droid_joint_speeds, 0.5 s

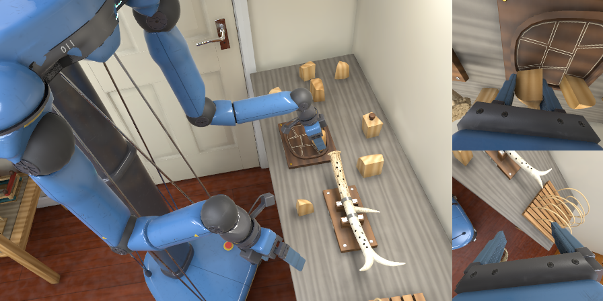R joints -11 -3 130 0 -96 109, 481 -135 283, 50 10 -86, 86 -15 49, 94. L joints 30 -1 91 3 -73 -6, 439 411 62, 27 10 -96, -42 91 -3, 46. Torso joints 815. Base. Camera 627 -450 1130, -36 53 -77, 91 38 -17

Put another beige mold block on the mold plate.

[0.00, 0.00, 0.00, 0.00, 0.00, 0.00, 0.00, -0.02, 0.02, -0.09, 0.00, 0.07, 0.01, 0.58, 0.000, 0.000, 0.000, 0.000]
